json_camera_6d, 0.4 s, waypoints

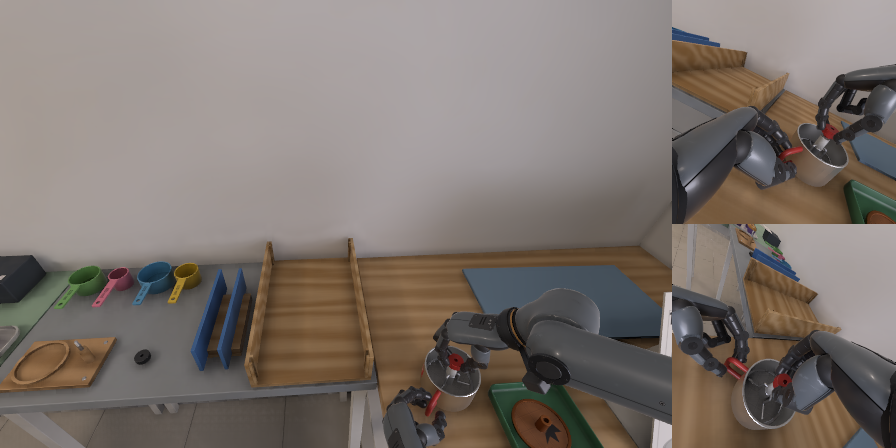R 227 261 588, 0 81 59, -78 -37 51, 17, tips 16 29 123, 25 61 124, 6 64 125, -13 42 57. L 174 338 566, 71 11 70, 58 47 -66, 18, tips 17 -30 123, 25 -64 125, 6 -64 124, -13 -40 67. Base. Camera 649, 0 -81 -59
{"right": {"position": [0.227, 0.261, 0.588], "rotation": [-0.624, 0.462, -0.630, -0.782, -0.366, 0.505], "gripper": 0.017, "thumb": [0.016, 0.029, 0.123], "index": [0.025, 0.061, 0.124], "middle": [0.006, 0.064, 0.125], "ring": [-0.013, 0.042, 0.057]}, "left": {"position": [0.174, 0.338, 0.566], "rotation": [0.403, -0.876, -0.266, 0.583, 0.470, -0.663], "gripper": 0.018, "thumb": [0.017, -0.030, 0.123], "index": [0.025, -0.064, 0.125], "middle": [0.006, -0.064, 0.124], "ring": [-0.013, -0.040, 0.067]}, "base": [0.000, 0.000, 0.000]}

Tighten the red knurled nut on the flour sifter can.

{"right": {"position": [0.226, 0.261, 0.588], "rotation": [-0.862, 0.296, -0.411, -0.507, -0.511, 0.695], "gripper": 0.002, "thumb": [0.023, 0.067, 0.105], "index": [0.023, 0.043, 0.117], "middle": [0.006, 0.043, 0.115], "ring": [-0.013, 0.042, 0.057]}, "left": {"position": [0.174, 0.338, 0.566], "rotation": [0.403, -0.876, -0.266, 0.583, 0.470, -0.663], "gripper": 0.018, "thumb": [0.017, -0.029, 0.123], "index": [0.025, -0.064, 0.124], "middle": [0.006, -0.064, 0.124], "ring": [-0.013, -0.040, 0.067]}, "base": [0.000, 0.000, 0.000]}
